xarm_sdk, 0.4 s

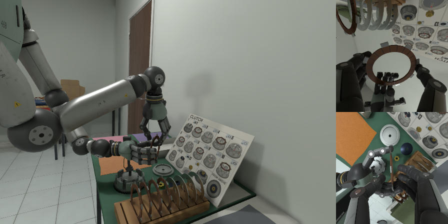R 558 -76 228, 12 12 -99, 71 -70 0, 28, tips 0 -24 145, 23 21 147, 0 22 147, -23 22 147. L 565 -74 175, 81 -57 10, 57 82 1, 96, tips 0 62 145, 23 -53 147, 0 -51 147, -23 -56 146. Base. Camera 296 -658 458, 46 86 -19, 89 -46 7
right.set_servo_cartesian([557.9, -75.8, 227.7, 179.9, -9.8, 45.5])
right.set_gripper_position(189)
right.move_thumb(0.0, -23.7, 145.0)
right.move_index(23.0, 21.3, 146.7)
right.move_middle(0.0, 22.1, 146.8)
right.move_ring(-23.0, 21.6, 146.5)
left.set_servo_cartesian([564.6, -74.3, 174.9, 6.5, 84.4, -28.5])
left.set_gripper_position(647)
left.move_thumb(0.0, 62.2, 144.7)
left.move_index(23.0, -53.4, 146.5)
left.move_middle(0.0, -51.4, 146.6)
left.move_ring(-23.0, -55.7, 146.4)
base.move(0.0, 0.0, 0.0)

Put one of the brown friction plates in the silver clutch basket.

right.set_servo_cartesian([555.5, -75.8, 228.9, 179.9, -9.8, 45.5])
right.set_gripper_position(82)
right.move_thumb(0.0, -15.8, 145.0)
right.move_index(23.0, 13.0, 146.8)
right.move_middle(0.0, 12.3, 146.9)
right.move_ring(-23.0, 13.4, 146.5)
left.set_servo_cartesian([564.9, -74.2, 174.9, 6.2, 84.4, -28.8])
left.set_gripper_position(549)
left.move_thumb(0.0, 56.3, 145.7)
left.move_index(23.0, -52.2, 146.8)
left.move_middle(0.0, -50.9, 146.7)
left.move_ring(-23.0, -51.5, 146.5)
